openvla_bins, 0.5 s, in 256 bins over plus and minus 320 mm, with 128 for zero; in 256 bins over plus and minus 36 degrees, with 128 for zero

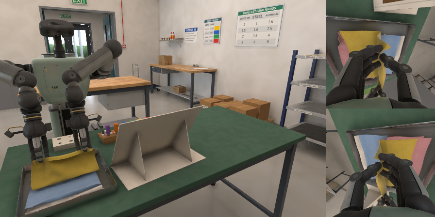R -476 195 778, 21 98 -4, -47 14 87, 0, tips 0 -7 143, 23 4 144, 0 11 147, -23 4 145. L -336 170 861, 20 98 -5, 46 -14 -88, 0, tips 0 6 143, 23 -4 144, 0 -11 147, -23 -4 144. Base. Camera 537, 0 -95 -30

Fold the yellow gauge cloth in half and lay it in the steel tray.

124 134 136 131 128 130 0 128 128 128 128 128 128 128 128 128 128 128 128 124 134 137 131 127 130 0 128 128 128 128 128 128 128 128 128 128 128 128 128 128 128
